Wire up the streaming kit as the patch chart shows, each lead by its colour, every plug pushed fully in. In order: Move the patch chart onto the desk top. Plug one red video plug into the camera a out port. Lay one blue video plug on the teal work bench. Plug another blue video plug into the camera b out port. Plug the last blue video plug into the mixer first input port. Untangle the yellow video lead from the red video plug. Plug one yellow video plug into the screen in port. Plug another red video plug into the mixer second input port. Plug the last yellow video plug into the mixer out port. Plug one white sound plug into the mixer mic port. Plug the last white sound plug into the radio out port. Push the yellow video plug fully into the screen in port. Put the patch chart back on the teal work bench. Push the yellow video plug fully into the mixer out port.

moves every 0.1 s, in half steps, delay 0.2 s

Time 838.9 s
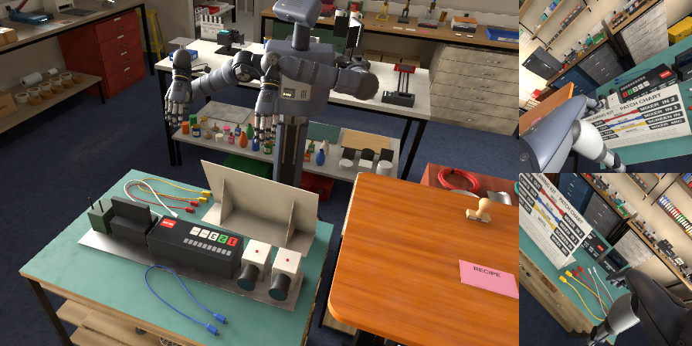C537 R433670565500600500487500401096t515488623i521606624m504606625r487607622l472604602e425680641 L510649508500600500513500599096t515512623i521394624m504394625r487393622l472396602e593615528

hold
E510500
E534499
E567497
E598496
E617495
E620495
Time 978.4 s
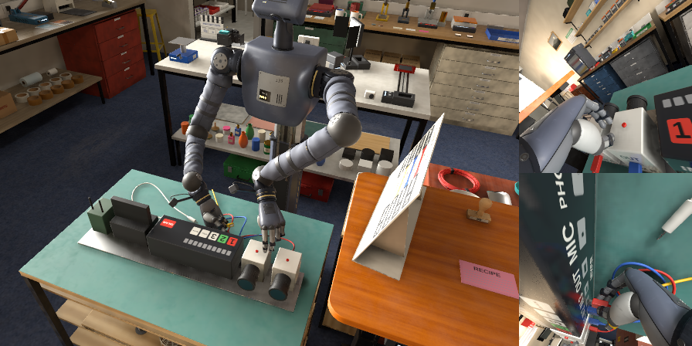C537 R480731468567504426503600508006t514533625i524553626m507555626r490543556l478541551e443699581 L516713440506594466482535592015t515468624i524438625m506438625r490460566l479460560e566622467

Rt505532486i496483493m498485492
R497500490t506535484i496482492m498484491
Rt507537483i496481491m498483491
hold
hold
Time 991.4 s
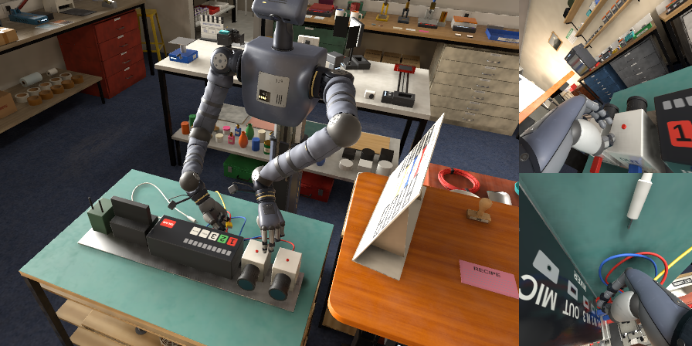C537 R478731467550517415534586537000t511543623i521542622m506562630r490543556l478541550e447700578 L516712439506594465482535592016t515469624i524438625m506438625r490460566l479460560e566622467

hold
hold
hold
hold
hold
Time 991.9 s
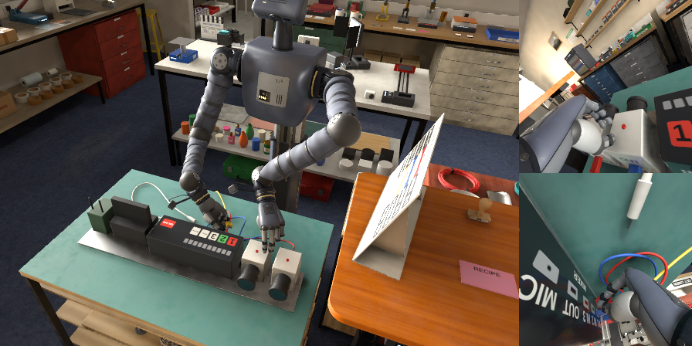C537 R478731467550517415534586537000t511543623i521542622m506562630r490543556l478541550e447700578 L516712439506594466482535592016t515468625i524438625m506438625r490460566l479460560e566622467

hold
hold
hold
hold
Lt498503500
hold
hold
hold
hold
hold
hold
hold
hold
hold
Lt499503501
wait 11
Lt499504500
hold
hold
hold
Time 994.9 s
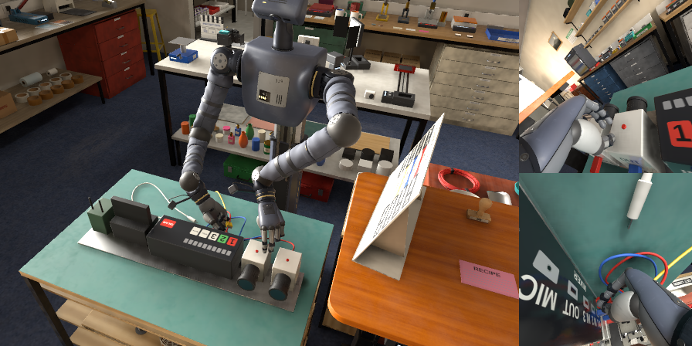C537 R478731467550517415534586537000t511543623i521542622m506562630r490543556l478541550e447700578 L516712439506594466482535592016t515469624i524438625m506438625r490460566l479460560e566622467

Lt499503501
hold
hold
hold
Lt499503501
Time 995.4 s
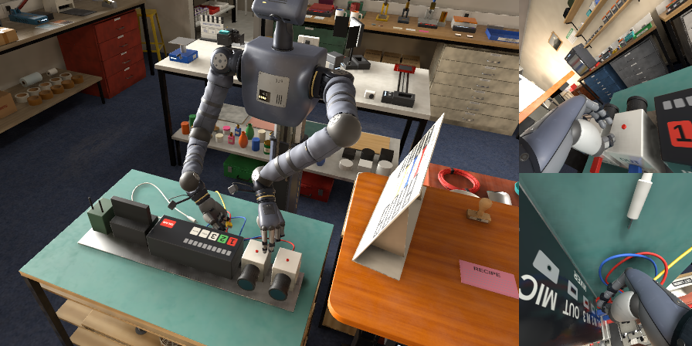C537 R478731467550517415534586537000t511543623i521542622m506562630r490543556l478541550e447700578 L516712439506594465482535592016t515469624i524438625m506438625r490460566l479460560e566622467

hold
hold
Lt499503500
hold
hold
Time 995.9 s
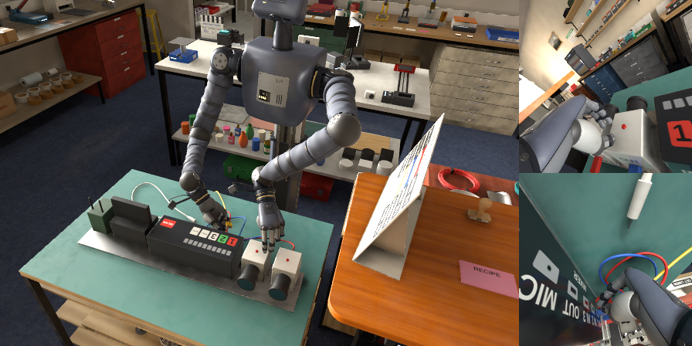C537 R478731467550517415534586537000t511543623i521542622m506562630r490543556l478541550e447700578 L516712439506594465482535592016t515469624i524438625m506438625r490460566l479460560e566622467

hold
Lt499502501
hold
hold
hold
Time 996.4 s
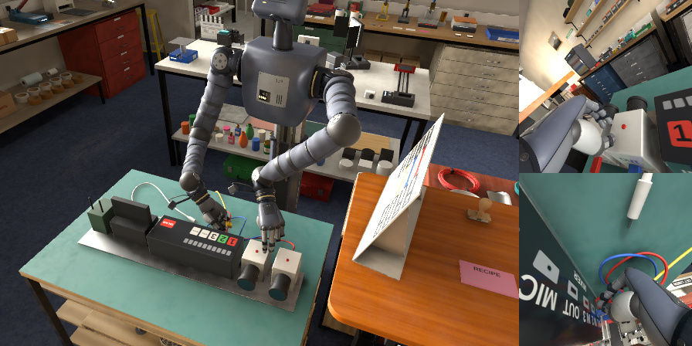C537 R478731467550517415534586537000t511543623i521542622m506562630r490543556l478541550e447700578 L516712439506594466482535592016t515469624i524438625m506438625r490460566l479460560e566622467

hold
hold
hold
hold
hold
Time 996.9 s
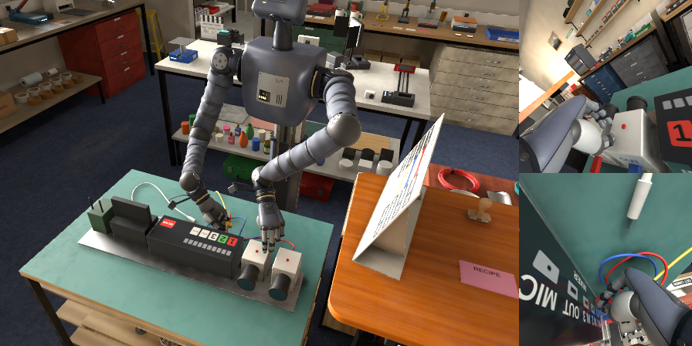C537 R478731467550517415534586537000t511543623i521542622m506562630r490543556l478541550e447700578 L516712439506594466482535592016t515468624i524438625m506438625r490460566l479460560e566622467

hold
hold
hold
hold
hold
hold
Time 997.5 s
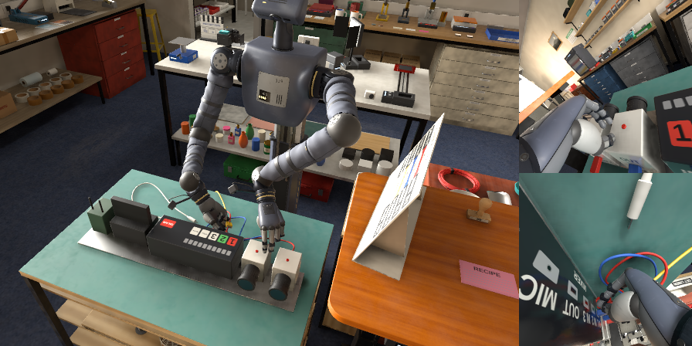C537 R478731467550517415534586537000t511543623i521542622m506562630r490543556l478541550e447700578 L516712439506594466482535592016t515469624i524438625m506438625r490460566l479460560e566622467

hold
hold
hold
Lt498503501
hold
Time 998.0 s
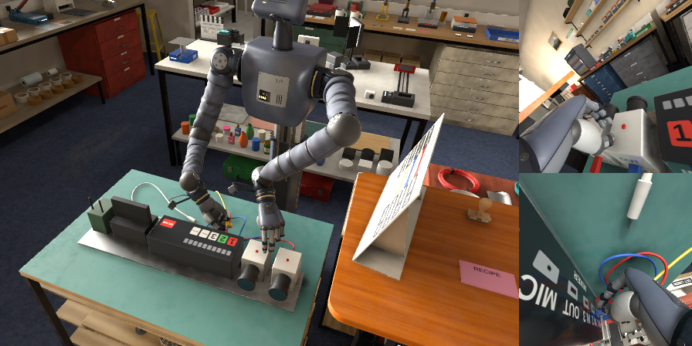C537 R478731467550517415534586537000t511543623i521542622m506562630r490543556l478541550e447700578 L516712439506594466482535592016t515469624i524438625m506438625r490460566l479460560e566622467

hold
hold
hold
hold
hold
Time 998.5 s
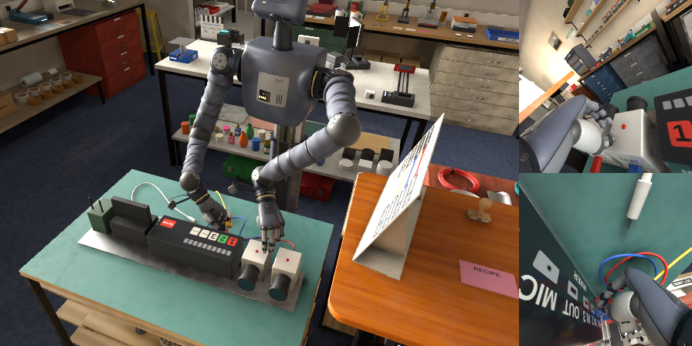C537 R478731467550517415534586537000t511543623i521542622m506562630r490543556l478541550e447700578 L516712439506594466482535592016t515468625i524438625m506438625r490460566l479460560e566622467

hold
hold
Lt499503500
hold
hold
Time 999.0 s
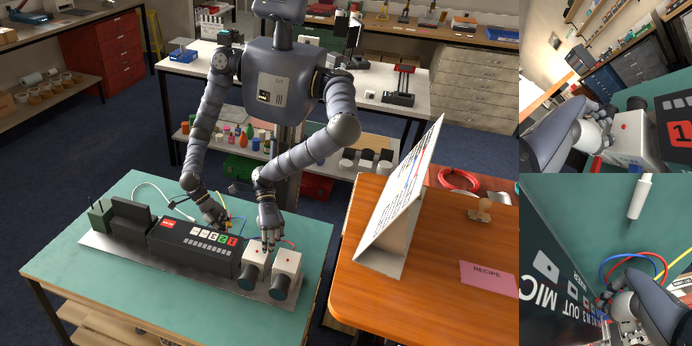C537 R478731467550517415534586537000t511543623i521542622m506562630r490543556l478541550e447700578 L516712439506594466482535592016t515468625i524438625m506438625r490460566l479460560e566622467

hold
hold
hold
hold
hold
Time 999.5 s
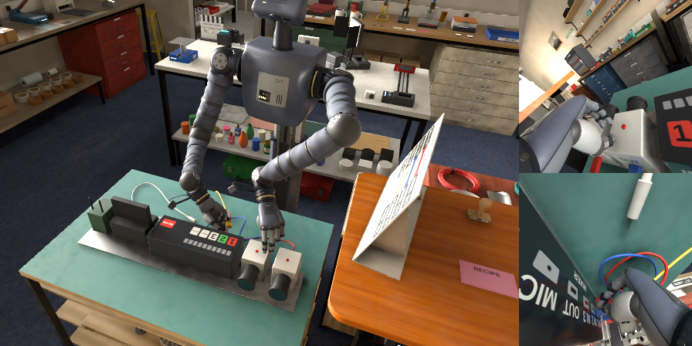C537 R478731467550517415534586537000t511543623i521542622m506562630r490543556l478541550e447700578 L516712439506594466482535592016t515469624i524438625m506438625r490460566l479460560e566622467

hold
hold
Rt506516494i500497499
Rt506514495i500498500
hold
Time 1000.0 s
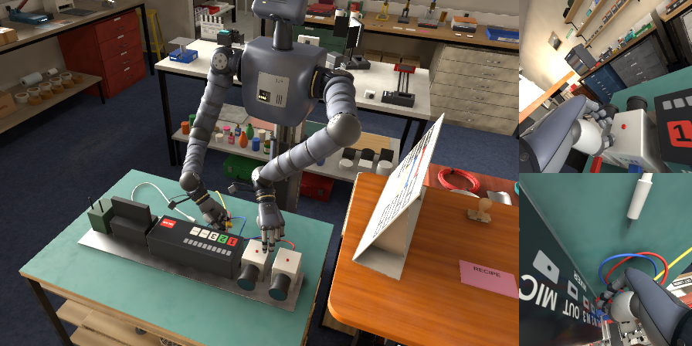C537 R478731467550517415534586537000t511543623i521542622m506562630r490543556l478541550e447700578 L516712439506594466482535592016t515469624i524438625m506438625r490460566l479460560e566622467

Rt506516494i499498499
Rt505514495
hold
Rt506516494
Rt506514495
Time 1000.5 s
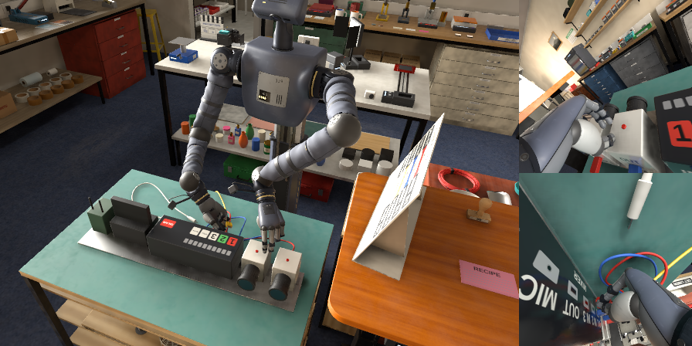C537 R478731467550517415534586537000t511542623i522541622m506562630r490543556l478541550e447700578 L516712439506594466482535592016t515469624i524438625m506438625r490460566l479460560e566622467

hold
hold
hold
hold
hold
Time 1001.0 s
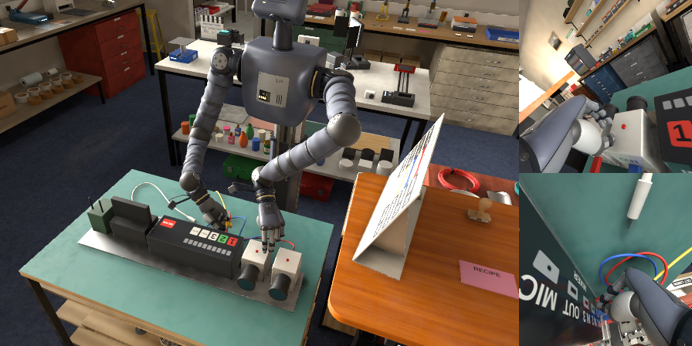C537 R478731467550517415534586537000t511542624i521541622m506562630r490543556l478541550e447700578 L516712439506594466482535592016t515469624i524438625m506438625r490460566l479460560e566622467

hold
Rt506516494
Rt506515494 Lt499502501
Rt506514495
hold
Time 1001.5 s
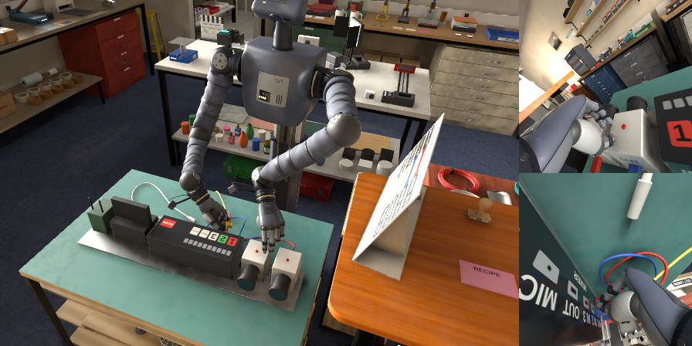C537 R478731467550517415534586537000t511542624i521541622m506562630r490543556l478541550e447700578 L516712439506594466482535592016t515469624i524438625m506438625r490460566l479460560e566622467

Rt506518493i499498499m499478490 Lt499503501
Rt506516494m499479490
Rm500479490
Rt506515494i500499499
Rt506517494i499498499
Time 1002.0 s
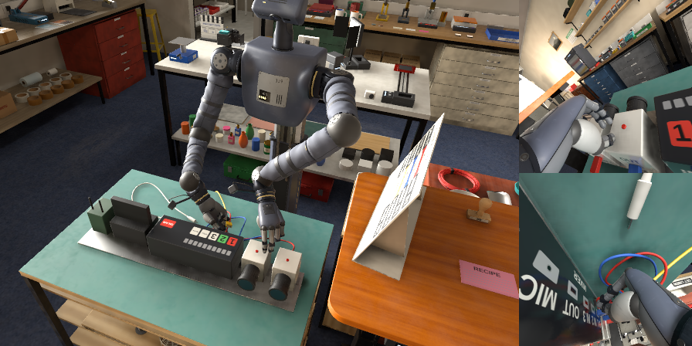C537 R478731467550517415534586537000t511542623i521541622m504562630r490543556l478541550e447700578 L516712439506594466482535592015t515468625i524438625m506438625r490460566l479460560e566622467

Rt506520492i499497499m499477489
Rt506516494i500499499m498479490
Ri500499500m497480491
Rt507519492i499498499m494478489
Rt507521492m497477489
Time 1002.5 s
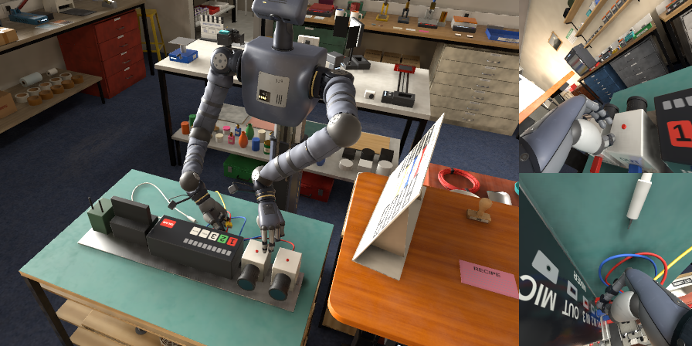C537 R479731467550517415534586537000t510542624i521539621m511562630r490543556l478541550e447700578 L516712439506594466482535592016t515468625i524438625m506438625r490460566l479460560e566622467

Rt506514495i500499500m499480491 Lt499504500
Rt506516494i499497499m503479490
Rt506519493i499495498m499477489
Rt505514495i499498499m499479490
hold
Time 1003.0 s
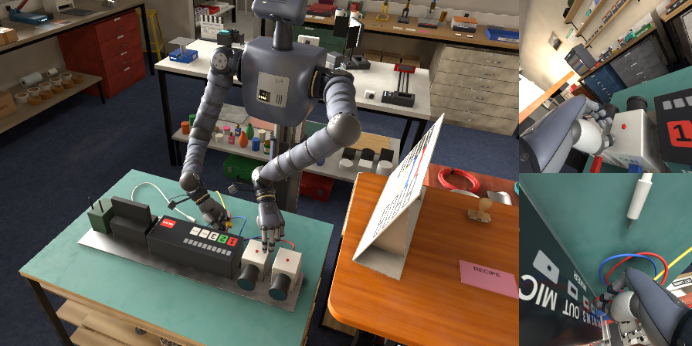C537 R478731467550517415534586537000t511543623i522542622m506562631r490543556l478541550e447700578 L516712439506594466482535592016t515469624i524438625m506438625r490460566l479460560e566622467

hold
hold
hold
hold
hold
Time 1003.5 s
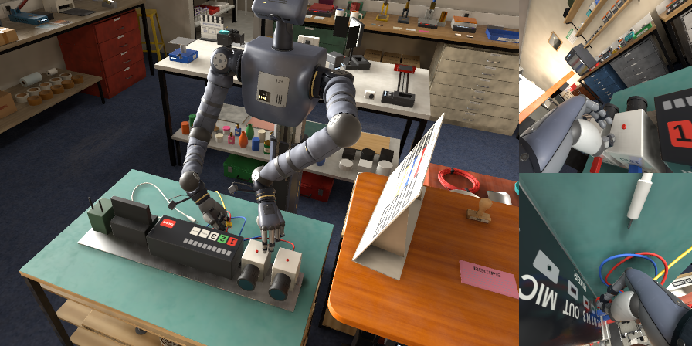C537 R478731467550517415534586537000t511543624i521541622m505562630r490543556l478541550e447700578 L516712439506594465482535592016t515469624i524438625m506438625r490460566l479460560e566622467

hold
hold
Lt499503501
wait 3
L502480499t498505501i500497500m500497500
L503458501t498513501i500491500m500491500
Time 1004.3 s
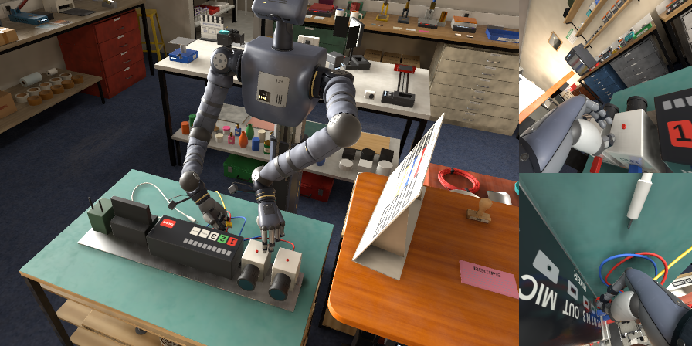C537 R478731467550517415534586537000t511543624i521541622m505562630r490543556l478541550e447700578 L516712439506594465482535592016t515469624i524438625m506438625r490460566l479460560e566622467

L498442510502506499500t500509500i500491500
L494444523504514500500t501504499
L490466549511526499500
L487492568514538497500e532490501
L482506577514544497500e533508498
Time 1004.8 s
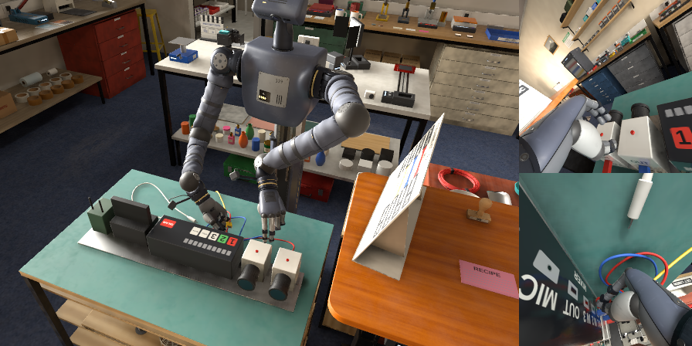C537 R478731467550517415534586537000t511543624i521541622m505562630r490543556l478541550e447700578 L515701443504595468489533594035t514479625i524429625m506429625r490460566l479460560e570614467

L482510580517546498500e525504500
L481512583517546498500e529512498
Rt506516494i499498499 L482512585517546498500e527518499
Rt506514494i500498499 L481512583517546498500e527524499
Rt506516494 L480512581517546498500e527530499
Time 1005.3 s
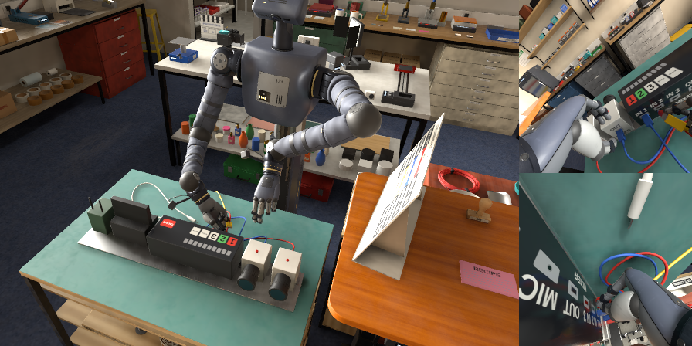C537 R478731467550517415534586537000t511543624i521541622m505562630r490543556l478541550e447700578 L510703466496598482530518594034t515478624i524429625m506429625r490460566l479460560e578614467

Rt506514494 L482512580517546498500e525534500
Rt506516494m500479490 L481512583517546498500e525542500
L481512583517546498500e513532500
Rt506519493i498497499m499477489 L480512581517546498500e504528500
Rt505514495i499499500m498479491 L478512582517546498500e495524498
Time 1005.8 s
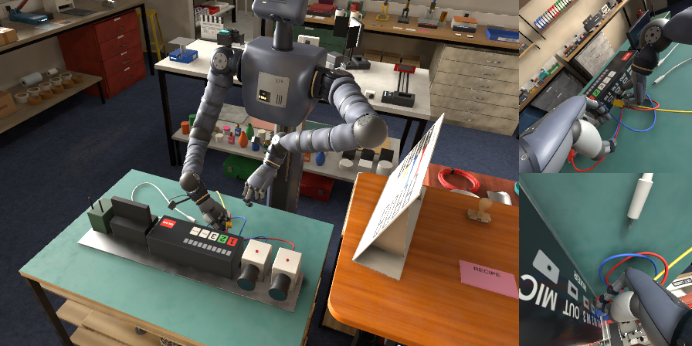C537 R479731467550517415534586537000t511543623i522540622m506562630r490543556l478541550e447700578 L505706490495600500568503573034t515478624i524429625m506429625r490460566l479460560e584622466

L478514582517546498500e477516499
Rt505515494m505480490 L475514581517544498500e464508497
Rt506518493i498496498m503477489 L475518579517542498500e463524499
Rt506522490i498494497m501476487 L471520572512534498500e457534500
Rt506519492i499496498m499477488 L468524563509524500500e441530504
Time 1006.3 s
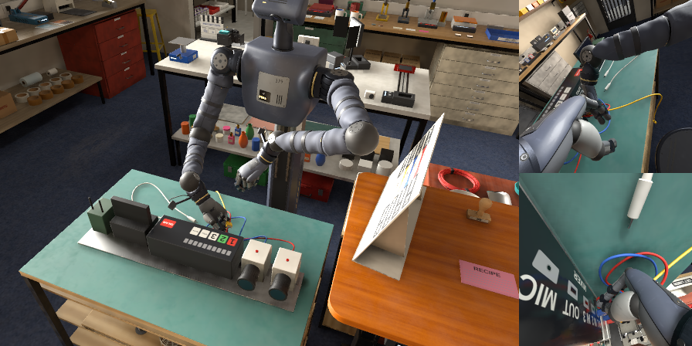C537 R479731467550517415534586537000t511543623i522541622m504562631r490543556l478541550e447700578 L500709511501599515591493540034t515478624i524429625m506429625r490460566l479460560e580628466

Rt507522491i499496498m494476488 L463528554506518499500e436530507
Rt507523490m494475488 L460532549504512500500e439536510
Rt507522491i498498499 L457536543503506501500e440540514
Rt506514495i499501500m500479490l500501500 L456538541
Rt506516494i499499500m502478490 L454540541500502500500e447554524
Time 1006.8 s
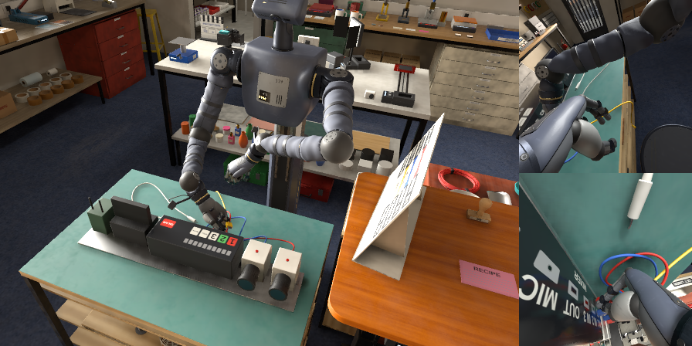C537 R478731467550517415534586537000t511543623i522539621m505562630r490543556l478541550e447700578 L491717528507597522598489518034t515478624i524429625m506429625r490460566l479460560e564637468

Rt506514495m501479490 L452540542e458572532
L451540540e472586537
Rt506517494m497478490 L453540539e473578539
Rt506515494m500479490 L461534532501498502500e470548532
L470526525e472526524
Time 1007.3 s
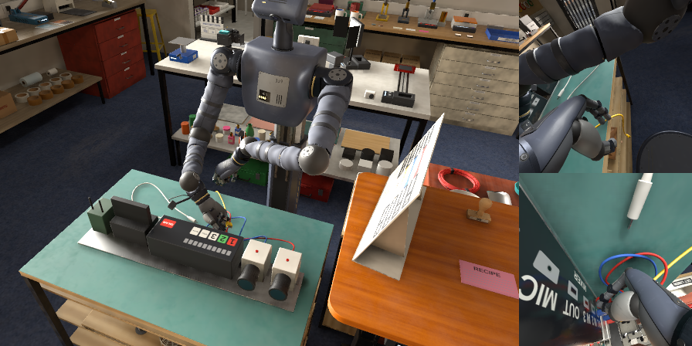C537 R478731467550517415534586537000t511543624i522541622m504562631r490543556l478542550e447700578 L476729541508597522598489516034t515478624i524429625m506429625r490460566l479460560e551654475

L485514515e484512513
Le497506504
hold
hold
hold
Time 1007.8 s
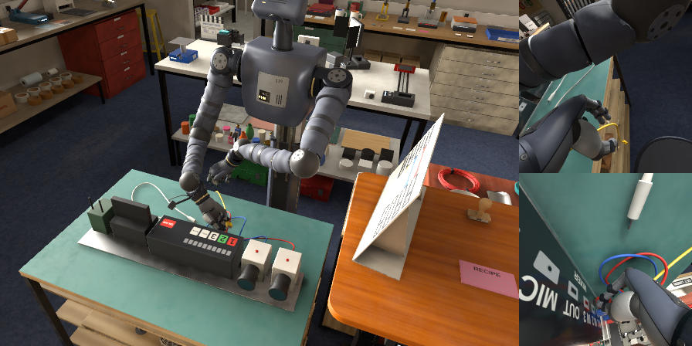C537 R478731467550517415534586537000t511543623i522541622m506562631r490543556l478542550e447700578 L471734545507597523598489516034t515478624i524429625m506429625r490460566l479460560e545661481

hold
hold
hold
hold
hold
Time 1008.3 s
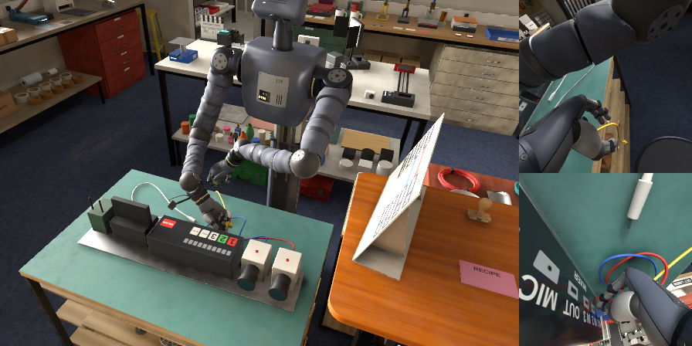C537 R478731467550517415534586537000t511543623i522541622m506562631r490543556l478542550e447700578 L471734545507597523598489516034t515478624i524429625m506429625r490460566l479460560e545661481

hold
hold
hold
hold
hold
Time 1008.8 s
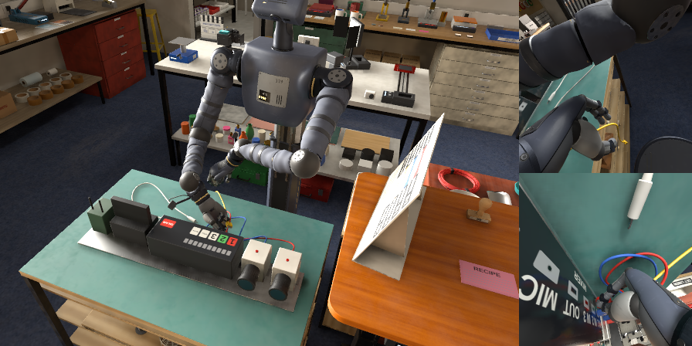C537 R478731467550517415534586537000t511543623i522541622m506562631r490543556l478542550e447700578 L471734545507597523598489516034t515478624i524429625m506429625r490460566l479460560e545661481

hold
hold
hold
hold
hold
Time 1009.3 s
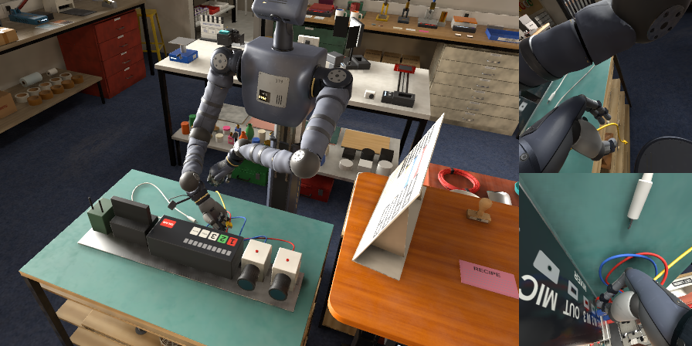C537 R478731467550517415534586537000t511543623i522541622m506562631r490543556l478542550e447700578 L471734545507597523598489516034t515478624i524429625m506429625r490460566l479460560e545661481

hold
hold
hold
hold
hold
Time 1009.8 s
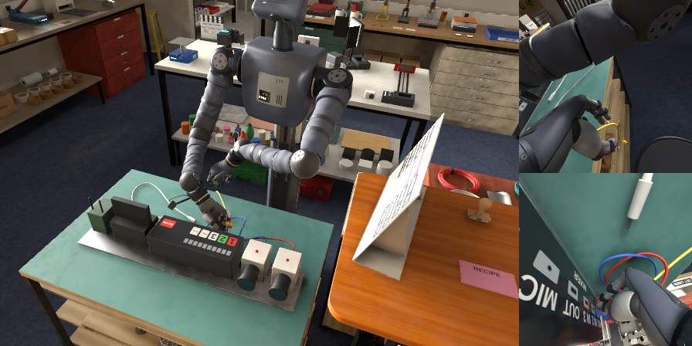C537 R478731467550517415534586537000t511543623i522541622m506562631r490543556l478542550e447700578 L471734545507597523598489516034t515478624i524429625m506429625r490460566l479460560e545661481

hold
hold
hold
hold
hold
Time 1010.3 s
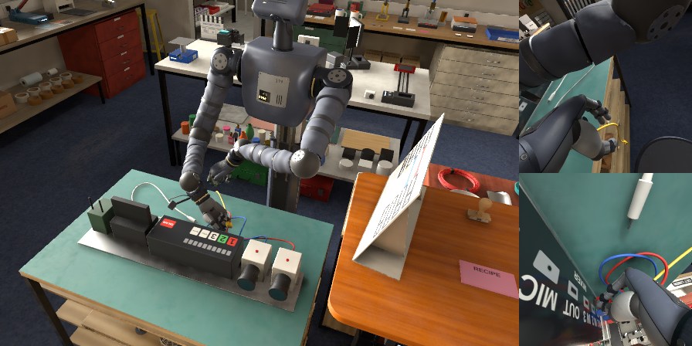C537 R478731467550517415534586537000t511543623i522541622m506562631r490543556l478542550e447700578 L471734545507597523598489516034t515478624i524429625m506429625r490460566l479460560e545661481

hold
hold
hold
hold
hold
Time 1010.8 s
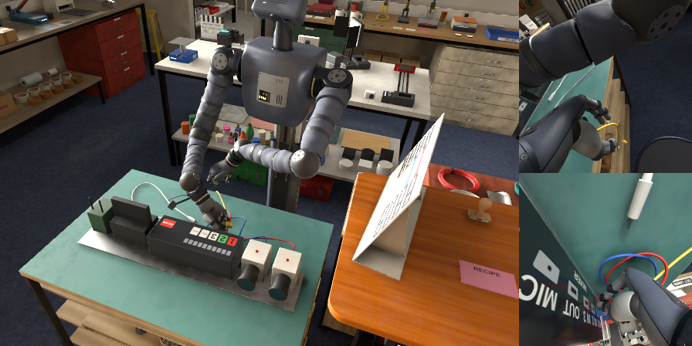C537 R478731467550517415534586537000t511543623i522541622m506562631r490543556l478542550e447700578 L471734545507597523598489516034t515478624i524429625m506429625r490460566l479460560e545661481

hold
hold
hold
hold
hold
